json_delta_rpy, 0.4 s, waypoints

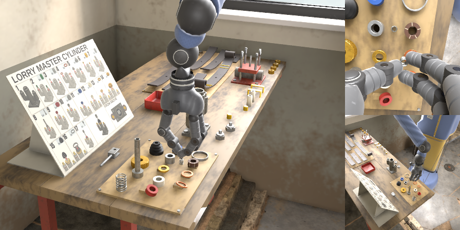R 771 111 82, -2 -4 -100, -94 35 1, 0, tips 0 -11 176, 15 14 178, -15 5 176. Base. Camera 775 1105 629, 2 -91 -41, -100 -3 2

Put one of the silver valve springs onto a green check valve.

{"arm": {"position": {"x": -12.2, "y": -131.2, "z": 43.0}, "rotation": {"roll": -2.5, "pitch": 2.8, "yaw": -0.6}, "thumb": {"thumb_x": 0.0, "thumb_y": 6.0, "thumb_z": -2.4}, "index": {"index_x": 0.0, "index_y": -9.0, "index_z": -3.1}, "middle": {"middle_x": 0.0, "middle_y": -1.1, "middle_z": -0.8}}}
